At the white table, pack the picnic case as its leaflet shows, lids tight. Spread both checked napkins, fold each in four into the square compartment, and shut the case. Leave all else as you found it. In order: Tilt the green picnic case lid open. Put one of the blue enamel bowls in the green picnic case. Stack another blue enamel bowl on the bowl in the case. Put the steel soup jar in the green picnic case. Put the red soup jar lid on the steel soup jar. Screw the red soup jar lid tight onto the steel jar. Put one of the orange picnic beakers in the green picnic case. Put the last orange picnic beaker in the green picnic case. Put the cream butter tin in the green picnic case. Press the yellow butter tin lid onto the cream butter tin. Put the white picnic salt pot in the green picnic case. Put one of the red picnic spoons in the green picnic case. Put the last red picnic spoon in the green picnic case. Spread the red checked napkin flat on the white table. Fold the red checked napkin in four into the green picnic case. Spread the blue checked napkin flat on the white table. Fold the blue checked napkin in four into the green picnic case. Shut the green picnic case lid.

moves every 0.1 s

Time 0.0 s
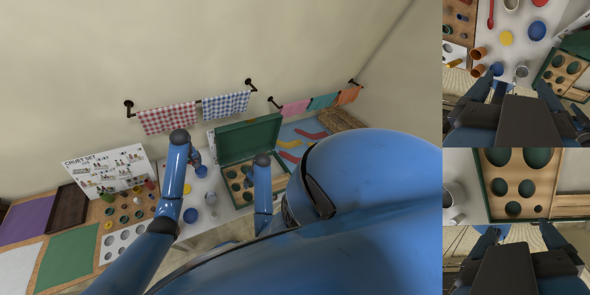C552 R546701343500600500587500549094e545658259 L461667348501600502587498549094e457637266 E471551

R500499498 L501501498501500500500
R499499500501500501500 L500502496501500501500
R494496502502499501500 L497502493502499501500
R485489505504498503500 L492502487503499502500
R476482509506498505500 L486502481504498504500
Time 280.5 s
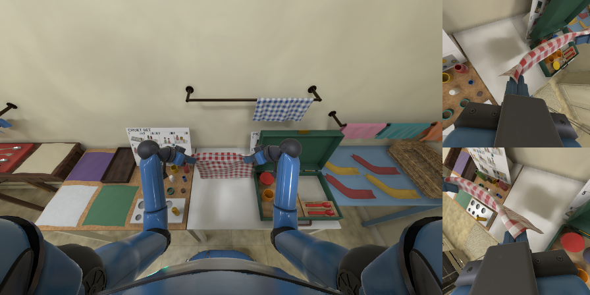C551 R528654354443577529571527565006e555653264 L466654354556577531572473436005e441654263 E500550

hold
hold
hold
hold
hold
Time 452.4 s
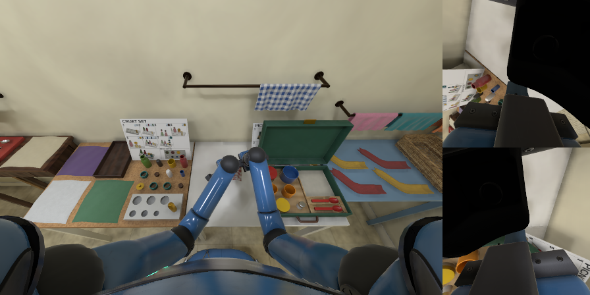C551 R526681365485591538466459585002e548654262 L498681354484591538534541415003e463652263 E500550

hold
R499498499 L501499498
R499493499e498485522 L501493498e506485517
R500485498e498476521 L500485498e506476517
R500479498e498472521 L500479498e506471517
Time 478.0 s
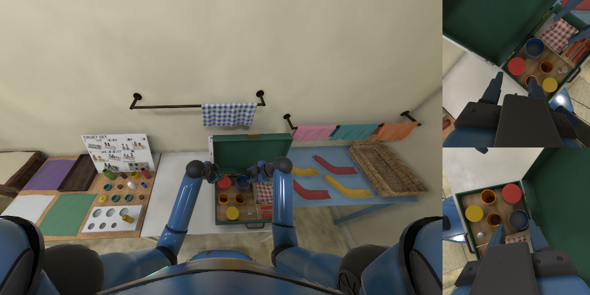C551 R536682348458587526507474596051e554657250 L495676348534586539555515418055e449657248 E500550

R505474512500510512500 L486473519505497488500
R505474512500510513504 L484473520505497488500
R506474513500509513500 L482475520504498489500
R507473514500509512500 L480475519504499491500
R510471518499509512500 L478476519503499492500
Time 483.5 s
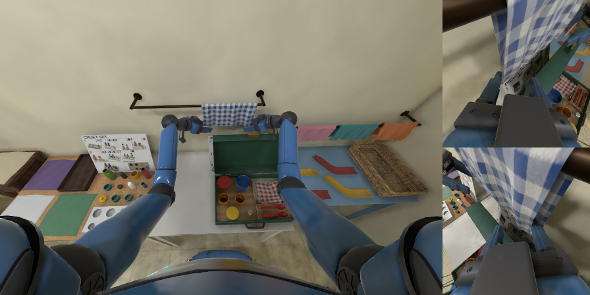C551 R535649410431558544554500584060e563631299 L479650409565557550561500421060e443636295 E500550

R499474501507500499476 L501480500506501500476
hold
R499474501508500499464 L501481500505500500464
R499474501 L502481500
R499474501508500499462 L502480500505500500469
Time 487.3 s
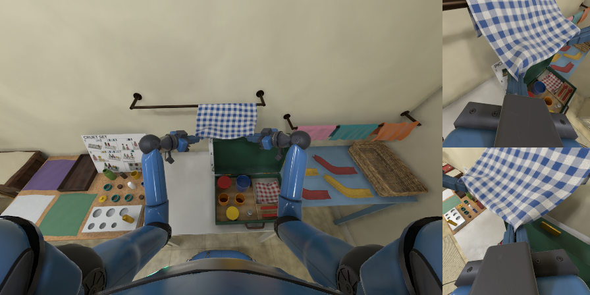C551 R531636375434551554563499578008e559651271 L470636373562552559569500428002e441653266 E500550

R489498474501502501500 L485499474501497498500
R488499474501503502500 L485499475501497498500
R488500474501503502500 L485499475502498499500
R488500474501502502500 L486500474502498499500
R488501474501501501500 L486501474501498499500
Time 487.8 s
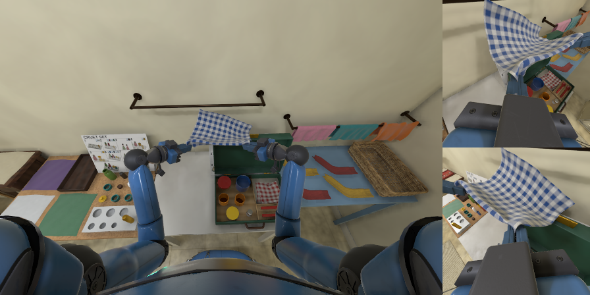C551 R525635361435549559567500574008e555656256 L462635359560548564573501431002e441656253 E500550

R488502475501501501500 L485502474501498499500
R488503475501502501500 L484503474501498499500
R488504475501502501500 L485504474501498499500
R488504476501502501500 L485505476501498499500
R490505479 L487505479500498499500
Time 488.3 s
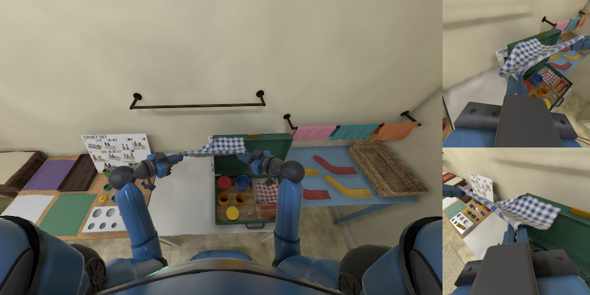C551 R519636349437547561569500572008e553658241 L455636347559546566575501434002e443658240 E500550

R492505483500501501500 L489504483500499499500
R495504489 L492504489
R497503493 L495503493500499500500
hold
R500502498501500500500 L498502497
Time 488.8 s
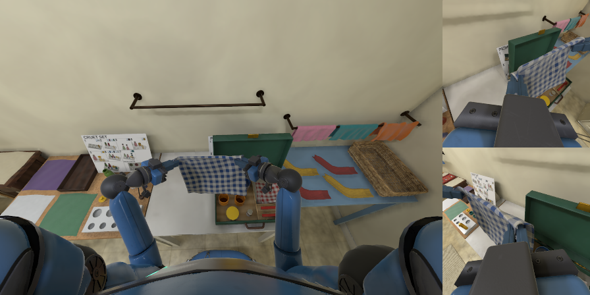C551 R515638343437546562570500571008e553658235 L451638341558546568576500435002e445658236 E500550

hold
hold
hold
hold
R500502498 L498501497
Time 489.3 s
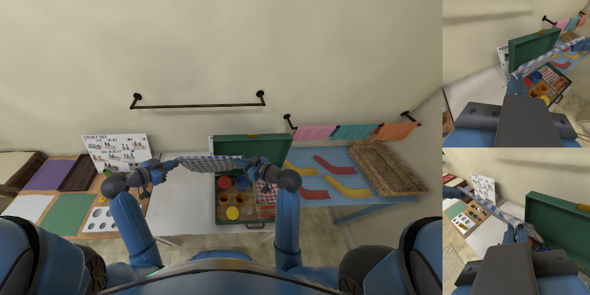C551 R515638343437546563570500571008e553658234 L451638341558546568576500435002e445658236 E500550

R500503497 L497502497
L497502497
hold
L498501497
hold
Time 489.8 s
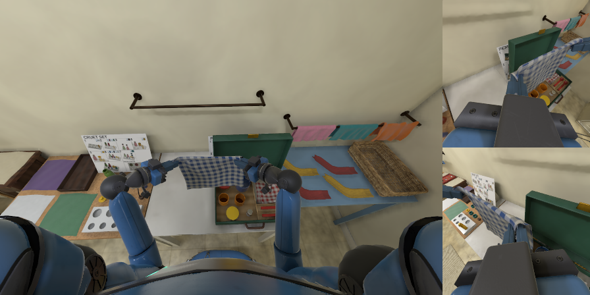C551 R515638343437546563570500571008e553658234 L451638341558546567576500435002e445658235 E500550

hold
hold
hold
hold
hold
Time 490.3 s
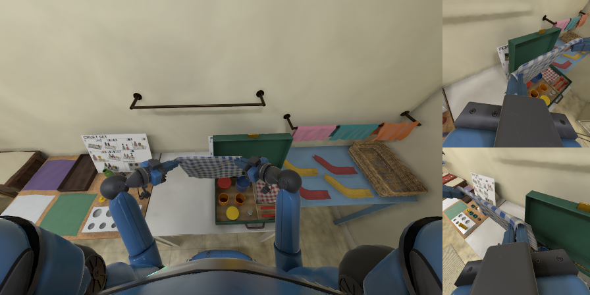C551 R515638343437546563570500571008e553658234 L451638341558546567576500435002e445658235 E500550

hold
B500501500
B500507501
B499516502
B497525502
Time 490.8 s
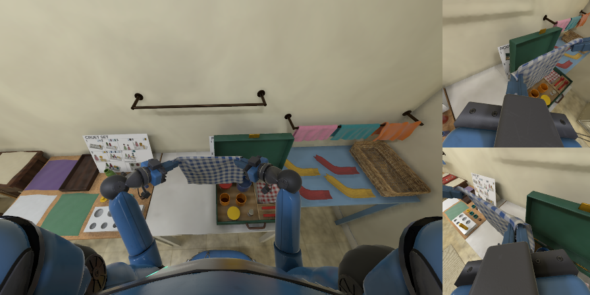C551 R514638343437545563570500571008e550658234 L450638341558546567576501435002e443658235 E500550

B496533503
B496540504
B496545504
B495549504
B495551505
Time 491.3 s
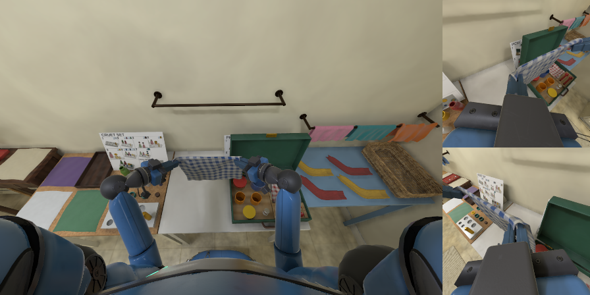C551 R515638343437546563570500571008e553658234 L451638341558546568576500435002e445658235 E500550

B495551505
B495550505
B495547504
B496542504
B496536504
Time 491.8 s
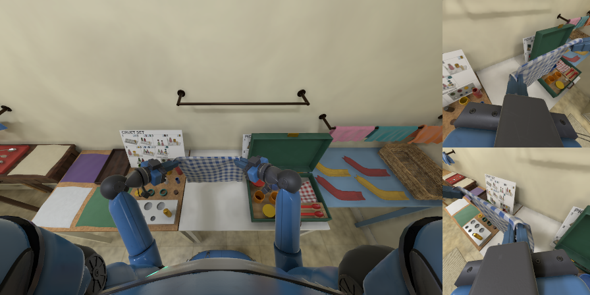C551 R515638343437546563570499571008e554658234 L451638341558546567576500435002e446658236 E500550

B497529503
B498521502
B499512501
hold
hold
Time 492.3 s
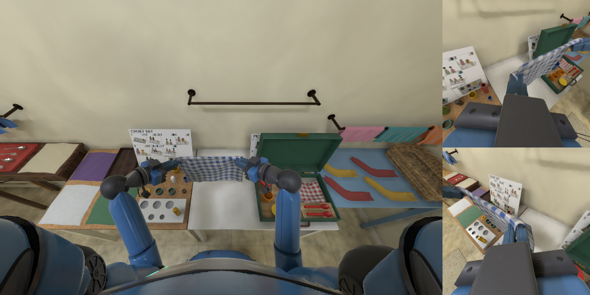C551 R515638343437546563570499571008e554658234 L451638341558546567576500435002e446658235 E500550

R503499498 L504499498
R501499498
hold
hold
hold
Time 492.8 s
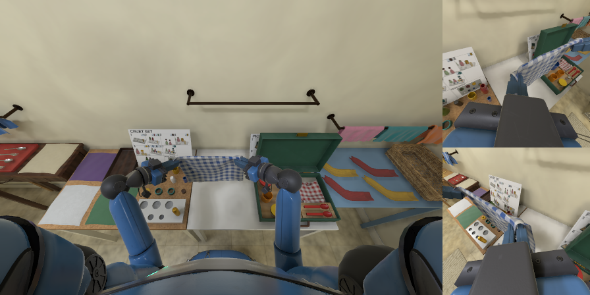C551 R515637343437546563570500571008e553658234 L451638341558546568576500435002e445658235 E500550

hold
hold
hold
hold
hold
